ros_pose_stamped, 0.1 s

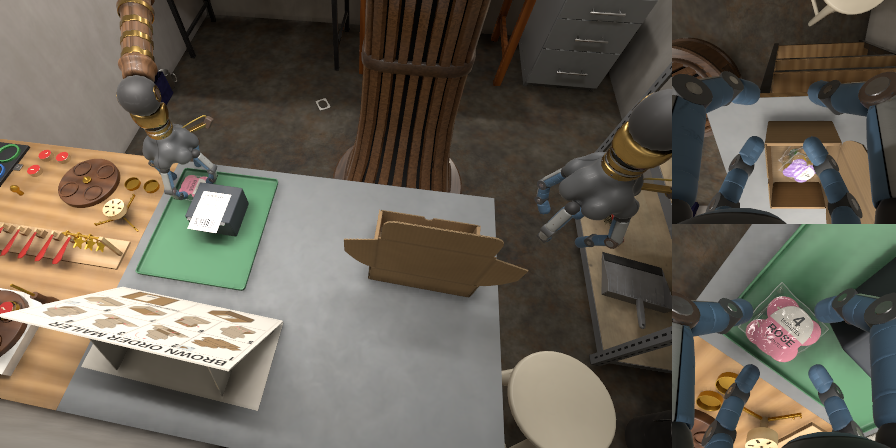R 520 -580 58, -1 0 -100, 100 0 -1, 87, tips 0 -53 179, 53 0 179, 0 54 179, -53 0 179. L 610 320 199, 0 0 -100, 73 68 0, 71, tips 0 45 179, 45 0 179, 0 -45 179, -45 -1 179. Base. Camera 1058 -45 862, -49 -12 -86, -18 98 -4
right_pose: {position: {x: 0.5196, y: -0.5803, z: 0.0584}, orientation: {x: -0.708, y: -0.706, z: 0.002, w: 0.002}}
right_gripper: {position: 0.0874}
right_thumb: {thumb_x: 0.0000, thumb_y: -0.0535, thumb_z: 0.1789}
right_index: {index_x: 0.0534, index_y: -0.0003, index_z: 0.1788}
right_middle: {middle_x: 0.0002, middle_y: 0.0535, middle_z: 0.1789}
right_ring: {ring_x: -0.0533, ring_y: 0.0000, ring_z: 0.1789}
left_pose: {position: {x: 0.6104, y: 0.3197, z: 0.1986}, orientation: {x: -0.399, y: -0.917, z: 0.000, w: 0.001}}
left_gripper: {position: 0.0705}
left_thumb: {thumb_x: 0.0000, thumb_y: 0.0453, thumb_z: 0.1793}
left_index: {index_x: 0.0449, index_y: -0.0002, index_z: 0.1788}
left_middle: {middle_x: 0.0003, middle_y: -0.0448, middle_z: 0.1788}
left_ring: {ring_x: -0.0453, ring_y: -0.0005, ring_z: 0.1791}
base: {forward: 0.0000, left: 0.0000, turn_left: 0.000}

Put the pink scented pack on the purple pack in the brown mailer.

right_pose: {position: {x: 0.5212, y: -0.5811, z: 0.0419}, orientation: {x: -0.708, y: -0.706, z: 0.005, w: -0.004}}
right_gripper: {position: 0.0880}
right_thumb: {thumb_x: 0.0000, thumb_y: -0.0536, thumb_z: 0.1789}
right_index: {index_x: 0.0535, index_y: -0.0003, index_z: 0.1787}
right_middle: {middle_x: 0.0002, middle_y: 0.0537, middle_z: 0.1792}
right_ring: {ring_x: -0.0535, ring_y: 0.0000, ring_z: 0.1788}
left_pose: {position: {x: 0.6104, y: 0.3197, z: 0.1986}, orientation: {x: -0.399, y: -0.917, z: 0.001, w: 0.001}}
left_gripper: {position: 0.0707}
left_thumb: {thumb_x: 0.0000, thumb_y: 0.0452, thumb_z: 0.1792}
left_index: {index_x: 0.0454, index_y: -0.0003, index_z: 0.1789}
left_middle: {middle_x: 0.0000, middle_y: -0.0455, middle_z: 0.1795}
left_ring: {ring_x: -0.0445, ring_y: -0.0006, ring_z: 0.1785}
base: {forward: -0.0001, left: 0.0000, turn_left: 0.000}
